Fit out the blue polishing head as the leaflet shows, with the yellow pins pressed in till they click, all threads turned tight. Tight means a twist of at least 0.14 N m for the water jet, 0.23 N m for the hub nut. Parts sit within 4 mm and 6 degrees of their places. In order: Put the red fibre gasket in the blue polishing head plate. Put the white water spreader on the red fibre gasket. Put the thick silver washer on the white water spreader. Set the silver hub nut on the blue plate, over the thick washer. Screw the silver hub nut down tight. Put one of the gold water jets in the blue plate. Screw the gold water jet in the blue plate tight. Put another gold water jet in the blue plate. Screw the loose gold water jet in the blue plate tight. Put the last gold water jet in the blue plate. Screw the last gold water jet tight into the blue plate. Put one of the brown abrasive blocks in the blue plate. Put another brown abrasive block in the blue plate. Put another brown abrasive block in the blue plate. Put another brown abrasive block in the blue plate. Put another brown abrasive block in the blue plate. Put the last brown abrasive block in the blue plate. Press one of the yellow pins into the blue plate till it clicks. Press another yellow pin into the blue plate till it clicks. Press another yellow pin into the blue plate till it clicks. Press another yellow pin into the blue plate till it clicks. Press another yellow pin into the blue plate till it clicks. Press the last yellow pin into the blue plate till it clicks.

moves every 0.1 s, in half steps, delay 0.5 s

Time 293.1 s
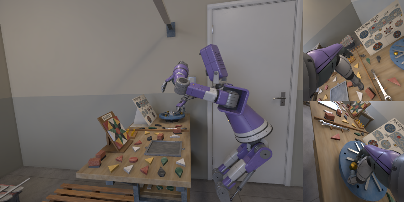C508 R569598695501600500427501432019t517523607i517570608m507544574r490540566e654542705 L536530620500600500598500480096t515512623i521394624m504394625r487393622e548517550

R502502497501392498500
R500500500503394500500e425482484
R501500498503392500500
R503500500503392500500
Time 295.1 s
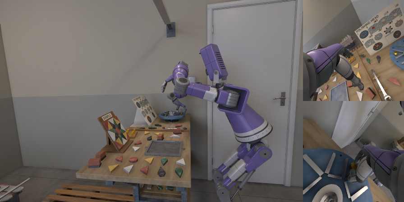C508 R570598694500600500600500507012t517527607i518565608m507544574r490540566e614533701 L536530620500600500598500480096t515512623i521394624m504394625r487393622e548517549

R497500500500608500500t501511497i502488495m500500497r500500497
R497500500500612500500m500500497r500500497e535508513
R499500502500612500500t501510496m500500497r500500497
R499500502500610500500m500500497r500501497
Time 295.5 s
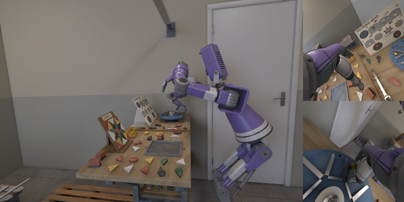C508 R570598694500600500599500490010t517528606i518563607m507544572r490540564e614533701 L536530620500600500598500480096t515512623i521394624m504394625r487393622e548517549

R499502502499612502500
R500502503499610502500m500500497r500501498
R500500503500610500500
R500500503500610500500
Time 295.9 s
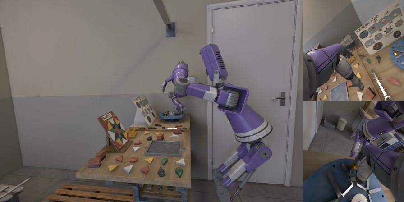C508 R569598694500600500563500422010t517529607i518563608m507544568r490540560e620535703 L536530620500600500598500480096t515512623i521394624m504394625r487393622e548517549

R500502503502612501500m500501498r500501499
R502502501502612501500
R502502501500606500500e590526483 Le499500502
R502500501499602502500
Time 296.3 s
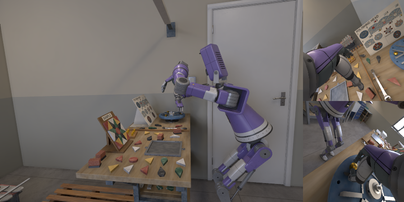C508 R569598694501600500488500401010t518529606i518563608m507544565r490542557e638538706 L536530620500600500598500480096t515512623i521394624m504394625r487393622e548517549

R503500500500596503500
R503500500502590501500
R503502500501592498500
R501502498498592499500e501502498
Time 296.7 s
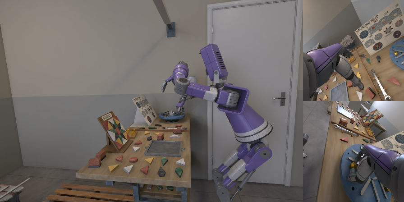C508 R569598695501600500420501440010t518529606i518563608m507545563r490542556e658542704 L536530620500600500598500480096t515512623i521394624m504394625r487393622e548517549

R501502498500594500500
R501502498500598500500
R501500498501604498500
R501500498501610498500
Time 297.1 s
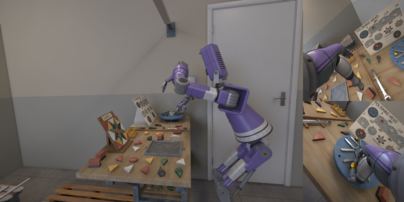C508 R569598695500600500400500503010t518529606i518564608m507545563r490542556e668544701 L536530620500600500598500480096t515512623i521394624m504394625r487393622e548517549

R501500498501612498500
R500500497501612498500
R500500497500614497500e374474502
R500500497501612496500
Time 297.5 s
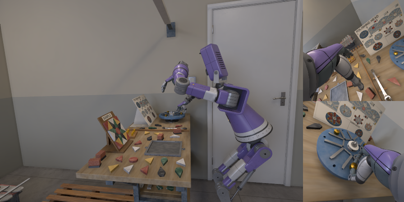C508 R570598695500600499426500567010t518529606i518564608m507545563r490542556e660543704 L536530620500600500598500480096t515512623i521394624m504394625r487393622e548517550

R498500499502602497500e403482488
R498500499502562497500
hold
hold
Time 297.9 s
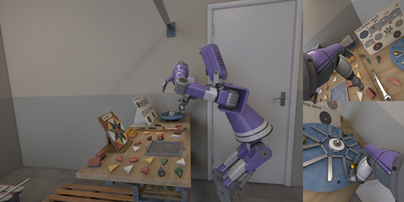C508 R570598695499600499497501600010t517529606i518564608m507545563r490542556e637538706 L536530620500600500598500480096t515512623i521394624m504394625r487393622e548517549

R500500500498500499500
hold
Rt500507497i502491496
Rt500502499i501497499
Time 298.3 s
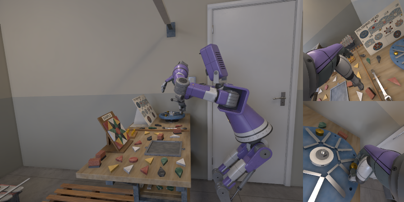C508 R570598694499600500543500590010t517529606i518564608m507545563r490542556e624536704 L536530620500600500598500480096t515512623i521394624m504394625r487393622e548517550

Rt500499500i500501500
R499500502500498500500t500498500
R499500502500488500500t500498500i500502500
R500500503500450500500t500497500i500502500
R500500503500410500500t499495500i499506499m500499502r500499502
R502500501500394500500i499504499m500499506r500499505
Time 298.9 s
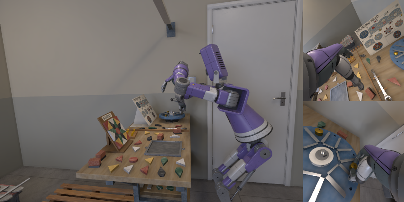C508 R570598694500600500543500590011t517529607i518565609m507545563r490542556e624536704 L536530620500600500598500480096t515512623i521394624m504394625r487393622e548517550

R500500500500388500500t500499500r500498506
R499500502500388500500m500500506r500499506
R499500502499390502500m500500506r500499504
R499500502499392502500r500500503e605526476
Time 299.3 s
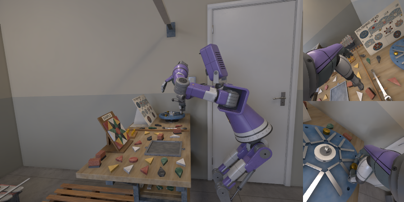C508 R570598695500600500511500599017t517525607i517568608m507545563r490542557e632537706 L536530620500600500598500480096t515512623i521394624m504394625r487393622e548517550

R500500500499392502500
R497500500499400502500
R497500500499408502500
R497498500499410502500
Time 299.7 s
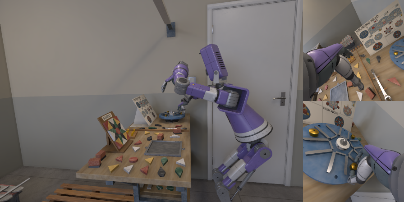C508 R570598695501600500437501577019t517523607i517570608m507544571r490540564e655542705 L536530620500600500598500480096t515512623i521394624m504394625r487393622e548517549

R497498500499412502500
R497500500499408502500
R497500500499404502500
R498500499500396500500
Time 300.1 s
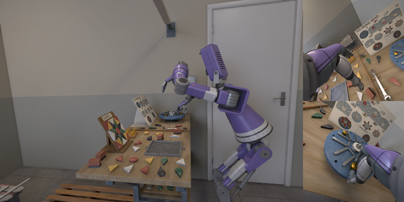C508 R570598695501600501401501515018t517524607i517570608m507544574r490540566e667544702 L536530620500600500598500480096t515512623i521394624m504394625r487393622e548517550

R498500496500392500500
R498500496500390500500
R500500497500390500500e400482510
R500500497500388500500
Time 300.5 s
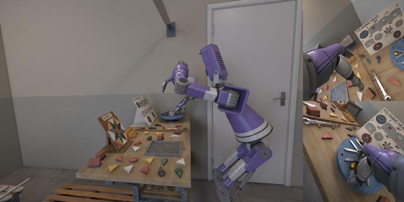C508 R569598695500600500412501452018t517524607i517570608m507544574r490540566e662542703 L536530620500600500598500480096t515512623i521394624m504394625r487393622e548517550

R500498497500388500500e397478496
R502502497501388498500
R501498498503388500500
R503500500501388498500
